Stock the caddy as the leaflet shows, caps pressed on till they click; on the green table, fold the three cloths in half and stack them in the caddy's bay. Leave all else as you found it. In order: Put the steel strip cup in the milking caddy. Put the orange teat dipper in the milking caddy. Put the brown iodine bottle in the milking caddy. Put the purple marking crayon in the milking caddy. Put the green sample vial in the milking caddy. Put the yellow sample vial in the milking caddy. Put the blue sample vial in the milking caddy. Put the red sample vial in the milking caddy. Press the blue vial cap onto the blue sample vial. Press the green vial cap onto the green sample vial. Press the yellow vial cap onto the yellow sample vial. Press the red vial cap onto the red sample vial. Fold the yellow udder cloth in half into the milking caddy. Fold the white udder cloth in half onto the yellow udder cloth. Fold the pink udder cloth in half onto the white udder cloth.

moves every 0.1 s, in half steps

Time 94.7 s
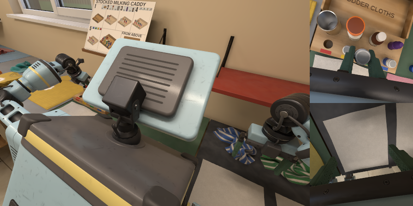C535 R584607316499600500587501450110e612580251 L397619454519588543592500460027e350595367

L414502550500492500500
L418504547502494501500
L433516539502494501500
L451530528
L475544515
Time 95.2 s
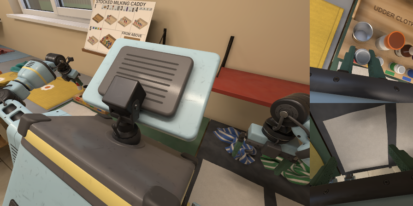C535 R584607316499600500587501450110e612580251 L378623465517588544594500465027e351595369

L493550506499498502500
L500544500
L501532498
L501516498e495506496
hold
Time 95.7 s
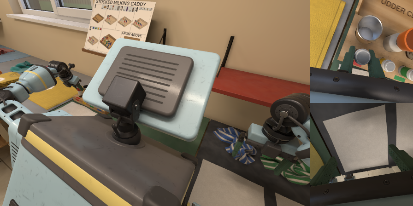C535 R584607316499600500587500450110e612580251 L376633466516589544594500466027e350596368

hold
hold
hold
L500502500
L500508500
L500512500
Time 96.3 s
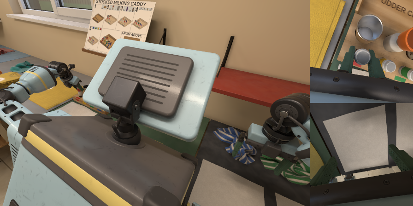C535 R584607316499600500587500450110e612580251 L377634466516589544594500466027e350596368

L500512500
L500510500
L500510500
L500510500
L500512500
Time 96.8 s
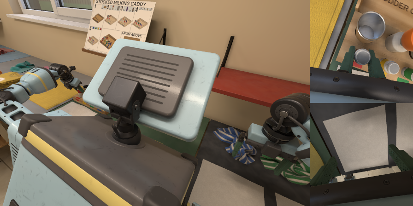C535 R584607316499600500587500450110e612580251 L377637466516589544594500466027e350596367

L500512500
L500512500
L500512500
L500512500
L500510500
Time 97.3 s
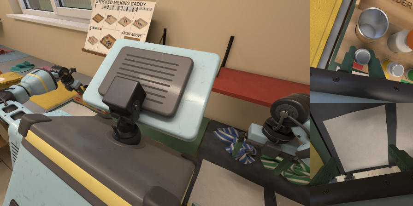C535 R584607316499600500587500450110e612580251 L377640466516589544594500466027e350596367

L500510500
L500510500
L500512500
L500512500
L500512500
